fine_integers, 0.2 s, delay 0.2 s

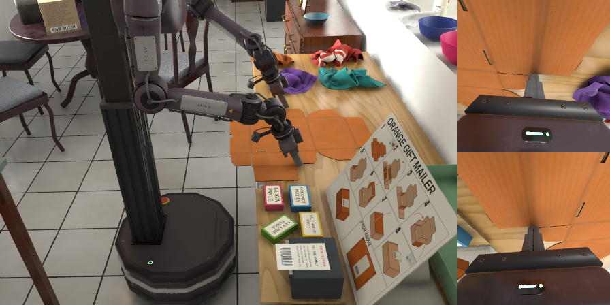R 483 -202 758, 41 1 -91, -1 100 0, 0. L 476 187 758, 41 1 -91, -2 100 0, 0. Base. Camera 313 -1296 1560, -4 82 -57, 100 2 -4
48341,-20218,75756,-186,27169,53,0,47638,18688,75757,-217,27204,48,0,0,0,0

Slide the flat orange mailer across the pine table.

46786,-19609,75506,-199,27224,64,500,46197,19270,75595,-210,27245,67,3,-9,12,1
